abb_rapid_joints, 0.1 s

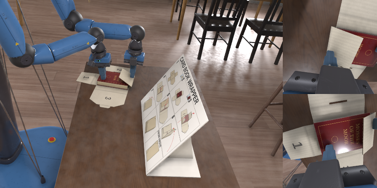R joints -43 9 91 -2 -90 -46, 416 90 42, 16 10 -98, 99 -3 15, 0. L joints -10 21 76 0 -98 -82, 556 133 49, -1 0 -100, -100 4 1, 0. Torso joints 727. Base. Camera 631 -1012 749, -1 82 -58, 99 9 11
T_ROB_R: MoveAbsJ [-43.3,9.4,91.0,-2.1,-90.1,-45.5], vmax, fine, tool0;
T_ROB_R: g_MoveTo 0.0;
T_ROB_L: MoveAbsJ [-9.9,21.2,76.2,-0.1,-97.9,-82.3], vmax, fine, tool0;
T_ROB_L: g_MoveTo 0.0;
Set_torso [727.5];
Set_base [0.0,0.0,0.0];

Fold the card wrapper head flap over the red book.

T_ROB_R: MoveAbsJ [-43.1,9.3,90.2,-2.1,-89.2,-45.5], vmax, fine, tool0;
T_ROB_L: MoveAbsJ [-10.0,18.1,80.3,-0.1,-97.0,-82.2], vmax, fine, tool0;
T_ROB_L: g_MoveTo 0.2;
Set_base [0.1,0.0,0.0];
